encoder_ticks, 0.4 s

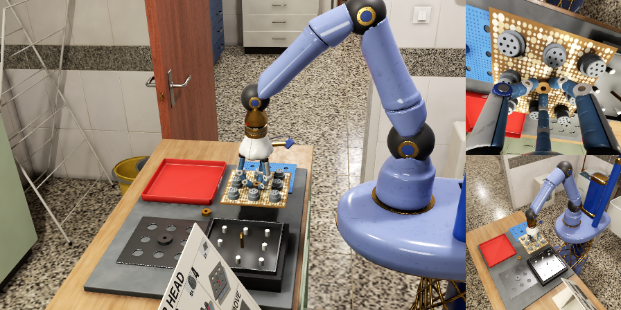R joints 14 18 16 118 -6 44 -68, 450 -1 121, 1 1 -100, 28 96 1, 20, tips 0 -18 146, 16 9 146, -15 9 147. Torso joints 566. Base. Camera 287 1148 841, 17 -86 -48, -98 -17 -5
2212,2252,2232,3391,1974,2553,1272,20,0,-18,146,16,9,146,-15,9,147,566,0,0,2048

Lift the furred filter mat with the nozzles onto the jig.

2201,2331,2206,3421,1935,2448,1291,5,0,-10,143,4,3,141,-3,2,141,566,0,0,2048
